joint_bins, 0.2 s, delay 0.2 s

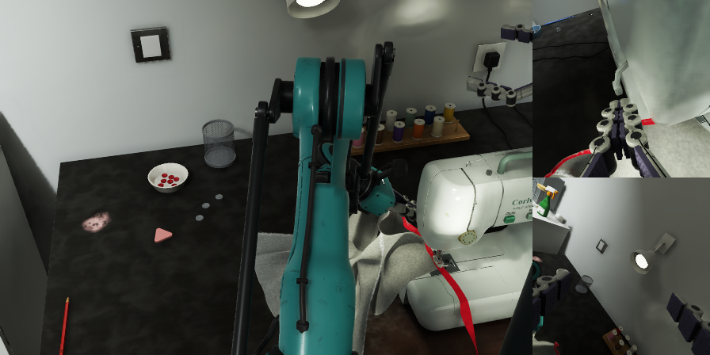R joints 37 11 138 86 76 70, 541 -253 1226, 78 62 -7, 60 -71 36, 116. L joints -18 60 153 55 82 96, 533 -197 879, -11 -81 -58, -99 13 0, 0. Torso joints 195. Camera -289 279 1709, 77 -14 -63, -20 -98 -2

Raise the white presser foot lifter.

128 128 128 128 128 128 255 129 126 121 128 129 128 0 128
